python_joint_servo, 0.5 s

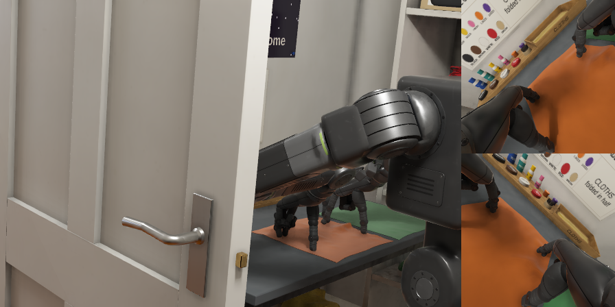R joints 31 42 -43 117 32 -73 33, 448 -165 16, 1 0 -100, 95 32 1, 90, tips 15 -6 124, 24 100 126, 6 99 125, -10 40 66, -22 39 60. L joints 59 25 -85 117 22 -94 88, 408 28 15, 1 0 -100, -100 -3 -1, 90, tips 15 6 125, 24 -99 126, 7 -99 126, -10 -40 66, -21 -39 60. Torso joints 300. Base. Camera -794 1151 537, 78 -59 -20, -59 -80 8
right.servo_j([0.539, 0.739, -0.750, 2.044, 0.553, -1.268, 0.577])
right.gripper.move(0.090)
right.move_thumb(0.015, -0.006, 0.124)
right.move_index(0.024, 0.100, 0.126)
right.move_middle(0.006, 0.099, 0.125)
right.move_ring(-0.010, 0.040, 0.066)
right.move_little(-0.022, 0.039, 0.060)
left.servo_j([1.034, 0.436, -1.484, 2.033, 0.380, -1.638, 1.531])
left.gripper.move(0.090)
left.move_thumb(0.015, 0.006, 0.125)
left.move_index(0.024, -0.099, 0.126)
left.move_middle(0.007, -0.099, 0.126)
left.move_ring(-0.010, -0.040, 0.066)
left.move_little(-0.021, -0.039, 0.060)
torso.move(0.300)
base.move(0.000, 0.000, 0.000)

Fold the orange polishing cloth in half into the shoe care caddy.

right.servo_j([0.533, 0.738, -0.751, 2.041, 0.547, -1.261, 0.576])
right.gripper.move(0.088)
right.move_index(0.024, 0.099, 0.125)
right.move_little(-0.021, 0.039, 0.059)
left.servo_j([1.030, 0.434, -1.486, 2.025, 0.376, -1.631, 1.530])
left.gripper.move(0.074)
left.move_thumb(0.015, -0.005, 0.127)
left.move_index(0.023, -0.094, 0.127)
left.move_middle(0.006, -0.094, 0.125)
left.move_ring(-0.010, -0.040, 0.063)
left.move_little(-0.021, -0.039, 0.057)
